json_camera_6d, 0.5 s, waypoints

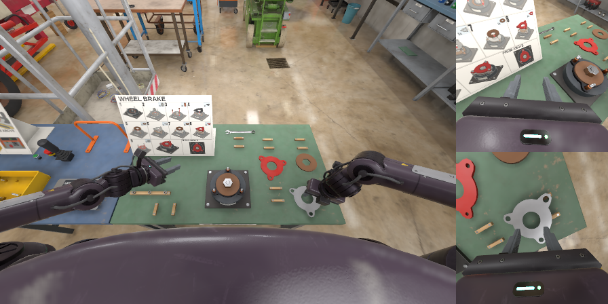R 344 179 635, 8 45 89, 92 32 -24, 48. L -227 47 647, 50 -22 84, 79 52 -34, 46. Base. Head 0 57. Camera 708, 0 -54 -84
{"right": {"position": [0.344, 0.179, 0.635], "rotation": [0.395, -0.835, 0.383, 0.915, 0.323, -0.241], "gripper": 0.048}, "left": {"position": [-0.227, 0.047, 0.647], "rotation": [0.360, -0.827, -0.432, 0.787, 0.518, -0.336], "gripper": 0.046}, "base": [0.000, 0.000, 0.000], "head": [-0.001, 0.999]}

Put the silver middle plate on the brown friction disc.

{"right": {"position": [0.380, 0.195, 0.644], "rotation": [0.521, -0.756, 0.395, 0.844, 0.388, -0.370], "gripper": 0.048}, "left": {"position": [-0.227, 0.047, 0.648], "rotation": [0.360, -0.827, -0.432, 0.787, 0.518, -0.336], "gripper": 0.046}, "base": [0.000, 0.000, -0.001], "head": [-0.001, 0.999]}
